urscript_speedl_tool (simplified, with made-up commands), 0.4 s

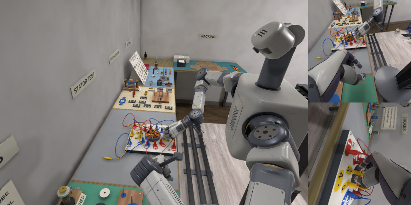R 89 690 834, -62 66 43, -57 0 -82, 6, tips 15 32 124, 16 62 125, 7 43 74, -10 41 65, -22 39 59. L 80 588 475, 49 87 9, 18 0 -98, 8, tips 15 -31 125, 15 -63 125, 6 -43 74, -10 -40 66, -21 -39 59. Base. Camera 744, 2 48 88, 100 -3 0

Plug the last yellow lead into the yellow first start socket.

right: speedl(in_tool([0.001, -0.002, 0.000, 0.00, 0.00, 0.00]), a=5)
right: rq_move(255)
right: set_thumb([0.000, 0.012, 0.000])
right: set_index([0.002, -0.008, 0.000])
right: set_middle([0.000, 0.000, 0.000])
right: set_ring([0.000, -0.003, 0.001])
right: set_little([0.000, 0.000, 0.000])
left: speedl(in_tool([0.000, 0.000, 0.000, 0.00, 0.00, 0.00]), a=5)
left: rq_move(235)
left: set_thumb([0.000, 0.000, 0.000])
left: set_index([0.000, 0.000, 0.000])
left: set_middle([0.000, 0.000, 0.000])
left: set_ring([0.000, 0.000, 0.000])
left: set_little([0.000, 0.000, 0.000])
set_base([0.000, 0.000, 0.000])
